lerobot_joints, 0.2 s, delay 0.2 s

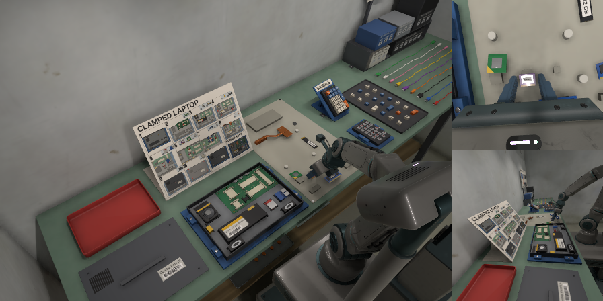R joints 30 -19 0 144 20 37 -44, 336 -107 18, 39 2 -92, -1 -100 -2, 39. Torso joints 295. Base. Camera -131 597 986, 58 -37 -73, -56 -83 -2
{"j1.pos": 30.2, "j2.pos": -19.2, "j3.pos": 0.0, "j4.pos": 144.1, "j5.pos": 20.2, "j6.pos": 37.4, "j7.pos": -43.8, "grip.pos": 35, "t1.pos": 295.3, "forward.pos": 0.0, "left.pos": 0.0, "turn_left.pos": 0.0}

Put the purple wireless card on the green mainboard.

{"j1.pos": 30.3, "j2.pos": -19.4, "j3.pos": 0.0, "j4.pos": 144.1, "j5.pos": 20.1, "j6.pos": 37.7, "j7.pos": -43.7, "grip.pos": 0, "t1.pos": 295.3, "forward.pos": 0.0, "left.pos": 0.0, "turn_left.pos": 0.0}
